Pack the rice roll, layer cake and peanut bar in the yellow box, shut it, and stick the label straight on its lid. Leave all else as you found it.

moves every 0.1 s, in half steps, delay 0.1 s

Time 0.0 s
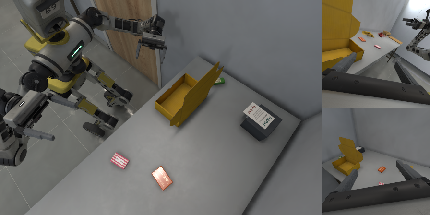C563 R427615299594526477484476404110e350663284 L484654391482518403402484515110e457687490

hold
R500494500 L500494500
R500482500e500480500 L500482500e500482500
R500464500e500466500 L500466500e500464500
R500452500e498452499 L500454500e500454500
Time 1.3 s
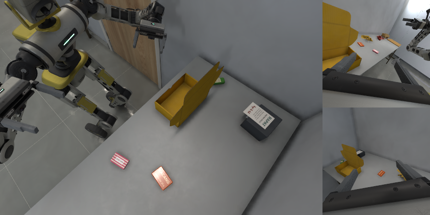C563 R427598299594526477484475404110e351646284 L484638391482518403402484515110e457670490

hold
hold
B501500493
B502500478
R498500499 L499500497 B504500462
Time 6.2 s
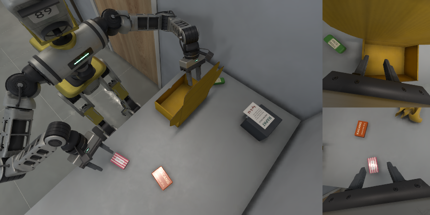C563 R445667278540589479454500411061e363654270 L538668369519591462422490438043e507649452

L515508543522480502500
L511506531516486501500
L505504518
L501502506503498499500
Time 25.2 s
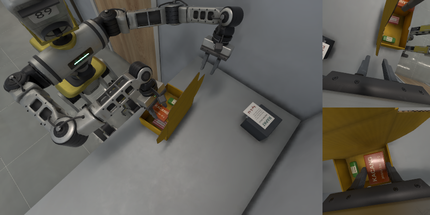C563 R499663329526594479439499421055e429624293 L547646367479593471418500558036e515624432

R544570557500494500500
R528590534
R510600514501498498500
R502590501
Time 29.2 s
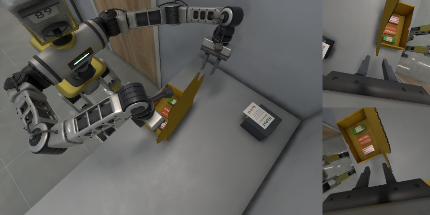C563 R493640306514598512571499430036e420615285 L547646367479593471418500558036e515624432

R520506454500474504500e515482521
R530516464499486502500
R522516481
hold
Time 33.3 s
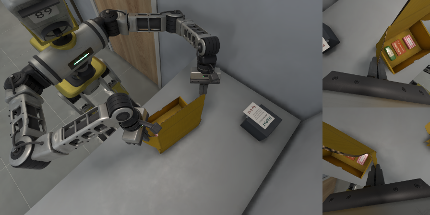C563 R485651295522597488477494403001e409618276 L541658339502590457401506508001e515632426

R498502499498536496500 L497502467496488500500
R497502501499536494500 L496502469496488500500
R497502501499536494500 L494502468496486500500
R500502500497536493500 L494504468494486501500
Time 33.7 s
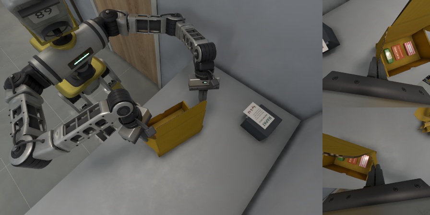C563 R485652295521596481451494413001e409618276 L541658332506589455400506498001e515632422

R503502499497536493500 L494504468494486501500
R503502499497536493500 L493504470494486501500
R503504499497536493500 L492504471494486501500
R504504500495534492500 L491504473493484500500
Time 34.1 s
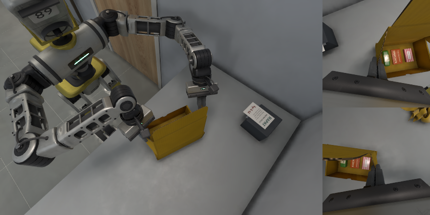C563 R485652295519595474429495430001e411617278 L539659325511587452401505487001e515633418

R506504502495534492500e510482511 L493504474492484502500
R506504502495534492500 L493506474492484502500
R505506503494534491500e513484513 L492506476490484501500
R504510505488532490500 L491510480484486499500
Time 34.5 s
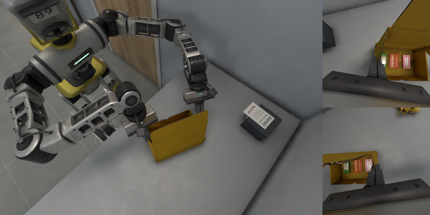C563 R486653295516593467413497451001e414615280 L538660319516584448403503475001e514634416

R502512511483526486500e514484516 L493516486479488499500
R499518516475518487500e513478518 L493520496474492496500
R494522520471510486500e517486518 L494524506469494492500
R493524522470504488500e520492520 L495526511469498490500
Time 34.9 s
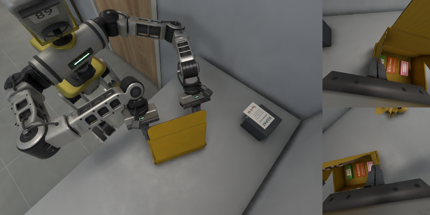C563 R486656297516586452405500469001e417611284 L536663316522575438406499466001e514640420

R493524519470500491500e519490522 L497526512473502490500
R495520516475496494500e517484522 L499522509478502490500
R495516511482496495500e513486518 L500516507484502492500
R497508505490498496500 L500508504493502496500
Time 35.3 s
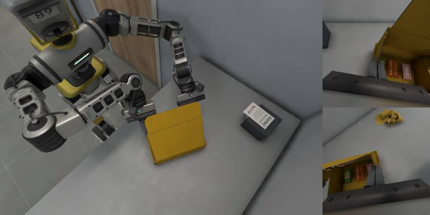C563 R485661301522572435405501469001e421608288 L535669319527558423406499466001e512648432

hold
hold
R500500500500500500510
R500500500500500500509
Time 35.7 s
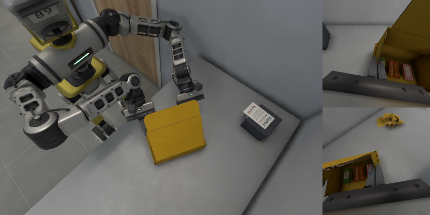C563 R484662302523570432405501468001e422608289 L535670319527554421406499467001e512649434

hold
hold
R498496503500500500503
R490476522e501466517
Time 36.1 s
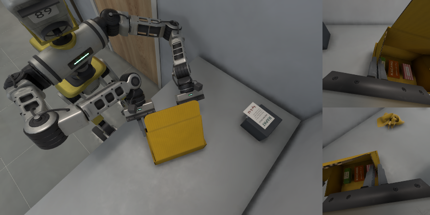C563 R484662302523570432405501468010e422608289 L535670319527555421406499467001e512648434

R479456541500500500506e498436532
R461460532e484428525
R448472507499500502505e467444503
R455472478502498501500
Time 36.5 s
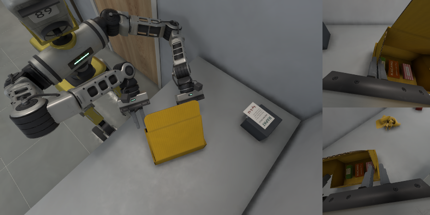C563 R478654308523569432405501468022e420597294 L535670319527555421406499467001e512649434

R470466462501494503507
R484456459503482507500
R494446465505472510506
R498442470507466512500
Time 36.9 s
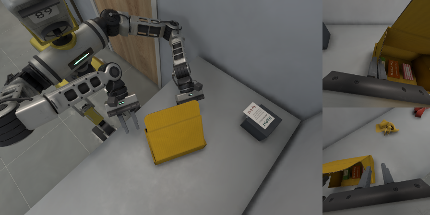C563 R472646301527571436409498459035e409591287 L535670319527555421406499467001e512649434

R501444477507466512506
R503450481507466512500
R506456483507466512506
R510460485507464512500
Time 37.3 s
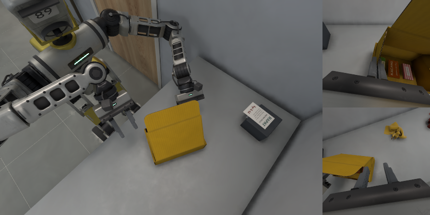C563 R472634296536577448423494437047e396590281 L535670319527555421406499467001e512649434

R514464490507464512506
R517472492507466512500
R519476496507466512506
R523482498507466512500
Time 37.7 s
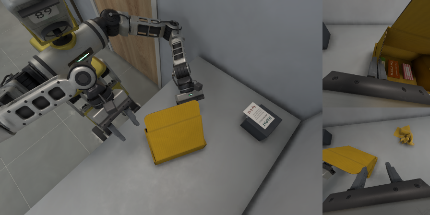C563 R475627293541583463443492419059e391591278 L535670319527555421406499467001e512649434

R526486500507466512506
R529492502507464512500
R532496506507464512506
R535500508507466512500e531504510
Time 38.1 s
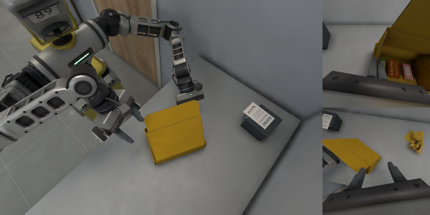C563 R481624294541589478467492406071e394593278 L535670319527555421406499467001e512649434

R540504509507466512506
R542510508507466512500
R546514510507464512506
R549518512505464510500
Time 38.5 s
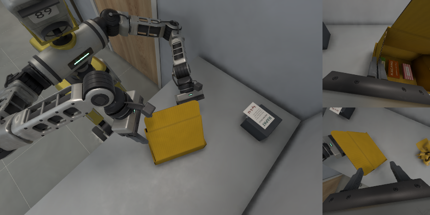C563 R490625295536593494493496400083e402595280 L535670319527555421406499467001e512649434

R551522513505466510506
R552526514507466512500
R554528513507468512500
R542524515505474508500
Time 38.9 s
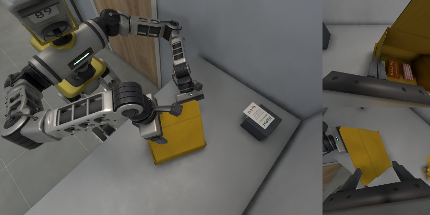C563 R501631298527596507519502402089e416600287 L535670319527555421406499467001e512649434

R527522517504480505503
R509528527
R495540537500496500500
R490552534
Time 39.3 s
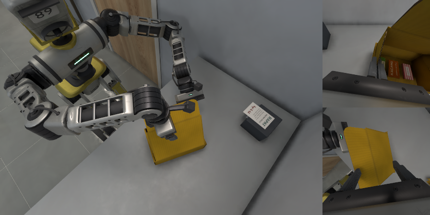C563 R506636304523597513531505405092e424603294 L535670319527555421406499467001e512649434

R490558527
R494558517
R496552510500500500492
R500544500
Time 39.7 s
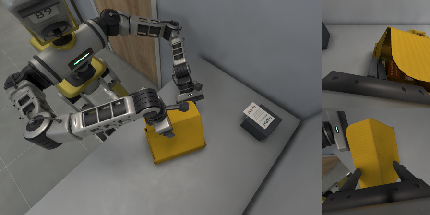C563 R504648309523596513531505405092e422608289 L535670319527554420406499467001e512649434

R504536490498500499489
R505532484488500497500
R506526480477500492490
R506520480475500491500
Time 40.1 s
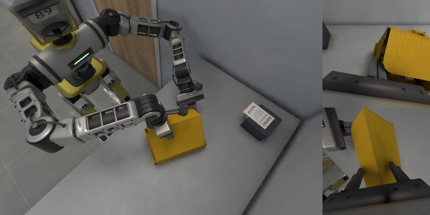C563 R505656307525597507531498405066e421611287 L535670319527554421406499467001e512649434

R506518483480500494500 L498500499500500500500
R505508489
R502502497497500498500 L500500500
hold
